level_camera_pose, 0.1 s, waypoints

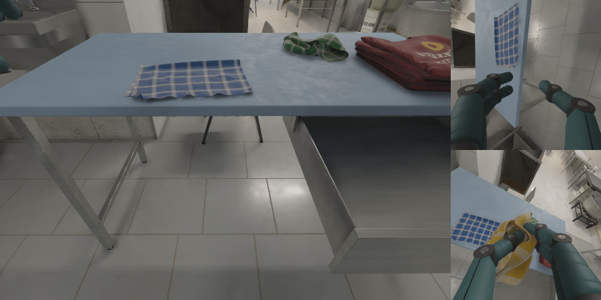R 126 -326 426, 4 57 82, 87 -42 26, 0, tips 0 -9 146, 12 4 148, -12 6 147. L -232 53 242, 19 71 68, 6 68 -73, 40, tips 0 29 146, 12 -28 147, -12 -28 146. Base. Head 0 40. Camera 1055, 0 64 76, 100 0 0
R531418356504557582587458526000t500500500i500500500m500500500 L442513310519571568506568427040t500500500i500500500m500500500 B500500500 E500500

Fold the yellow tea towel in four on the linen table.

R531418357504557582587457526000t500527484i500478488m500479489 Lt500499500m500501500 B535560500 E500499
